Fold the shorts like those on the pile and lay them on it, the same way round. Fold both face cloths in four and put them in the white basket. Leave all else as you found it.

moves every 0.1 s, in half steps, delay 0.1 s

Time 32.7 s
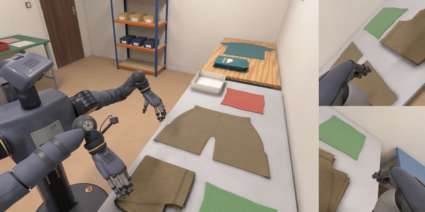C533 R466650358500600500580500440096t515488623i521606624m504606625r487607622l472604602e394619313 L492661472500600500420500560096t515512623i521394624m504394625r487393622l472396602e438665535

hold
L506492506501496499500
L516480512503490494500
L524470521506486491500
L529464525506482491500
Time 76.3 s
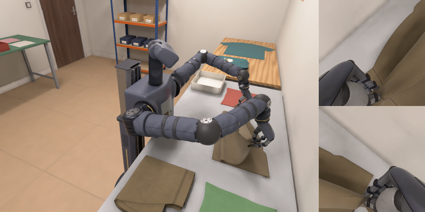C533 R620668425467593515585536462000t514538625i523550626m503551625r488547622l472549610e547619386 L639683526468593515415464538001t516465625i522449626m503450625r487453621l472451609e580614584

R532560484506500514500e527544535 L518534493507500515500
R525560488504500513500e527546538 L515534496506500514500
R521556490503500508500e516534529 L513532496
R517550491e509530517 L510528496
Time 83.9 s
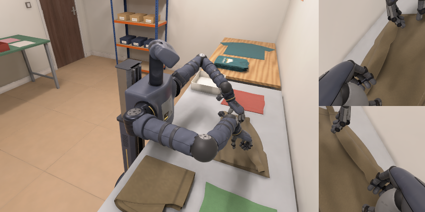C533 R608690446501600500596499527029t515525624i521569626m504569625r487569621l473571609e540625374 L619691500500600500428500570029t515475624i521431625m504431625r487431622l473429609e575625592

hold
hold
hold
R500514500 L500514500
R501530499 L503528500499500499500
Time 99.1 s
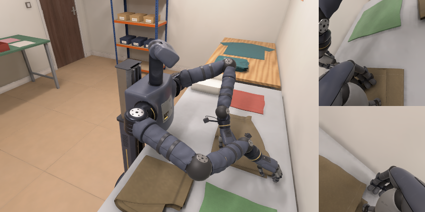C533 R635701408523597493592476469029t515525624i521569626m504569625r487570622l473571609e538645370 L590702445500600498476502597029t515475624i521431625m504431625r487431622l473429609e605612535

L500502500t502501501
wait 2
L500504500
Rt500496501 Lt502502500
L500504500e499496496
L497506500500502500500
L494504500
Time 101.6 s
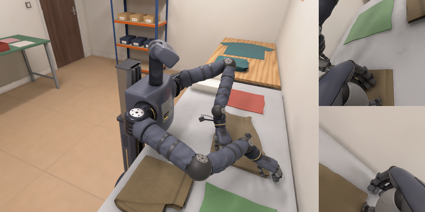C533 R635701408523597493592476469029t515525624i521569626m504569625r487570622l473571609e538646370 L584702447501600498480502598028t515475625i521431625m504432626r487431622l473429609e604612536

L489504506e500500500
L490504504i500500501
L490504504
Lt503504500
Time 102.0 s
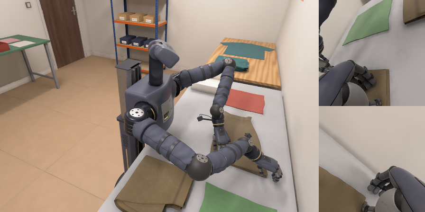C533 R635701408523597493592476469029t515525625i521569626m504569625r487570622l473571609e538646370 L582702448501600498481502598028t515475625i521432626m504432625r487431622l473429609e604612536

hold
hold
Li500500499
Rt500492501i500503500m500503500r500503500l500504500 L500502500t502507500i500496499m500496500r500495500l500496500
R499498499500498503500t500485500i500509500m500509500r500509500l500509500 L501494501t502513500i500489499m500491500r500490500l500491500
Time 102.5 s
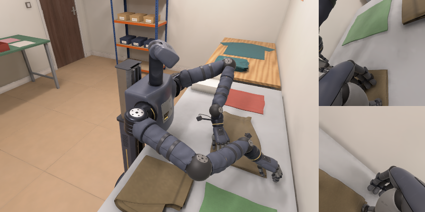C533 R635701408523597493592476469030t515525625i521570626m504570625r487570622l473572609e538646370 L581702448501600498481502598031t516477624i521431625m504431625r487430622l473428610e604612536

R499484499501496504500t500483500m500508500 L503482503501498501500t501514500i500488499m500491500
R499474499501494504500t500486500 L504474501t499508500i500493500
R497468497500492506500t500496500 L504472501503496500500t498499500i500499500r500499500
R484470488499482507500t500504500 L513466507503488500500t498496500
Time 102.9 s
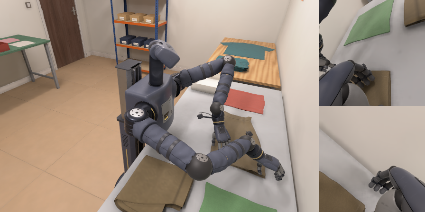C533 R635696407520598494594479473054t515508625i521578626m504578625r487578622l473580609e537642369 L582697449500600500479501598052t516489624i521420625m504422625r487421622l473420610e602607537

R473474476499472507500t500507500 L523460514500480500500t499496500i500502500
R467472468499468507500e455470457 L526456517500474500500
R466472469499466507500 L527456518500474500500
R466472469500466508500 L529456517500474500500
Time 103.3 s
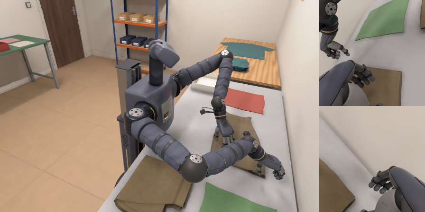C533 R628690402516599497599484496048t515515625i521578626m504578625r487578622l473580609e528636361 L587688452500600499462501593048t515485624i521422625m504422625r487422622l473420610e599600542

R466476472500466508500 L527456518500474500500
R467474471500466508500 L527456518500474500500
R466474469499466510500 L527456518503476500500
R466472469497466509500 L529456517503476500500
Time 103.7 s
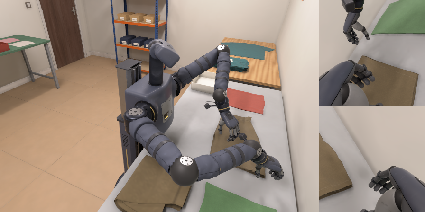C533 R620685395509600500597491521048t515515625i521578626m504578625r487578622l473580609e520633355 L593679456500600500445500584048t515485624i521422625m504422625r487422622l473420610e594594548

R467472471499464507500 L529456517500474500500e482492527
R467476471500464508500e479496488 L527456518500474500500e489506531
R467474471499466510500 L527456518500474500500e488500524
R467472471497466509500 L529454517500474500500e485486516
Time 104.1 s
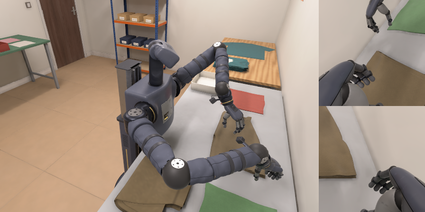C533 R613679389504600500589497545048t515515625i521578626m504578625r487578622l473580609e515632352 L599669460500600500430500572048t515485624i521422625m504422625r487422622l473420610e590593554

R468476472499468507500 L526458517500476500500
R480486483500480506500 L516474510501486499500
R493496496500492503500
hold
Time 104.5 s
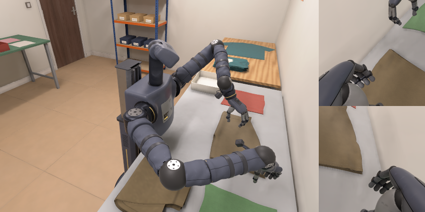C533 R608676385500600500581500559048t515515625i521578626m504578625r487578622l473580609e513632352 L603663462500600500422500563048t515485624i521422625m504422625r487422622l473420610e588591555

L500500500500500500500
hold
hold
B500500503
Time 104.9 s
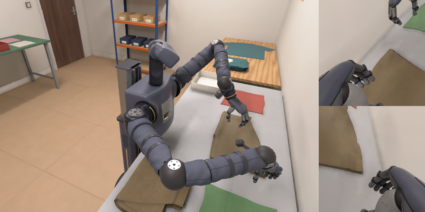C533 R608676386500600500581500559048t515515625i521578626m504578625r487578622l473580609e514632352 L603663462500600500422500563048t515485624i521422625m504422625r487422622l473420610e588591555

B500500513
B500500528
R501500504 L501500504 B500500543
B500500554
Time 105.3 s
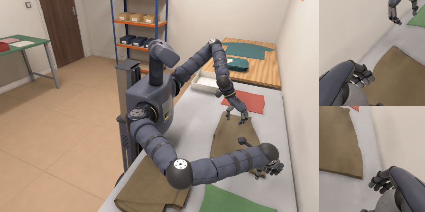C533 R615676395500600500576500565048t515515625i521578626m504578625r487578622l473580609e523632354 L604663471500600500418500557048t515485624i521422625m504422625r487422622l473420610e582591563

B500500563
R501498501 L500500503 B500500569
L499500501 B500500573
B500500573
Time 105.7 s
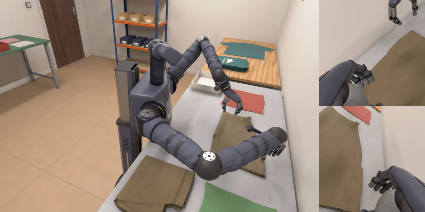C533 R631676423500600500562500579048t515515625i521578626m504578625r487578622l473580609e549632365 L604663495500600500408500539048t515485624i521422625m504422625r487422622l473420610e564591581

B500500570
B500500564
B500500556
B500500545
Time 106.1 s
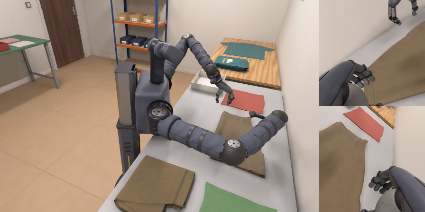C533 R640676453500600500545500589048t515515625i521578626m504578625r487578622l473580609e571632379 L600663518500600500402500521048t515485624i521422625m504422625r487422622l473420610e544591594

B500500531
R500500497 L500500497 B500500516
R500500494 L501500496
hold
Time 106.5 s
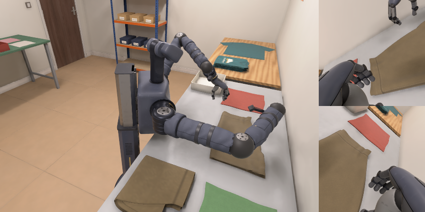C533 R641675462500600500540500592048t515515625i521578626m504578625r487578622l473580609e577632385 L597663525500600500401500515048t515485624i521422625m504422625r487422622l473420610e537591598

hold
hold
R499500501
hold
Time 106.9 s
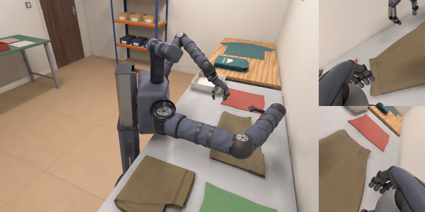C533 R641676462500600500540500592048t515515625i521578626m504578625r487578622l473580609e577632384 L598663525500600500401500515048t515485624i521422625m504422625r487422622l473420610e537591597

hold
hold
hold
L499496504
L499492507
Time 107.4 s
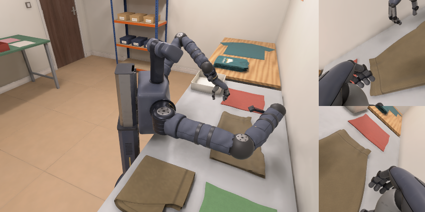C533 R641676462500600500540500592048t515515625i521578626m504578625r487578622l473580609e577632384 L598663525500600500401500515048t515485624i521422625m504422625r487422622l473420610e537591598

L499488510
L497484514499500499500
L496480518e481514523
L495476523499500499500e478518526
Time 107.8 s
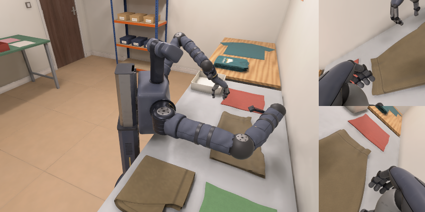C533 R641676462500600500540500592048t515515625i521578626m504578625r487578622l473580609e577632384 L597660527501600500401501515048t515485624i521422625m504422625r487422622l473420610e533592601

L493474524e474516524
L492470526499502499500e469518526
L489468528497502497500e465522530
L486464534496502499500e461526532
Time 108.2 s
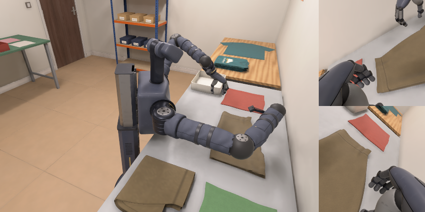C533 R641676462500600500540500592048t515515625i521578626m504578625r487578622l473580609e577632384 L596654533502600498401502516048t515485624i521422625m504422625r487422622l473420610e527596607

L482464536496504499500e460530533
L478462537496506499500e457536533
L475462540496506499500
L472462540494508497500
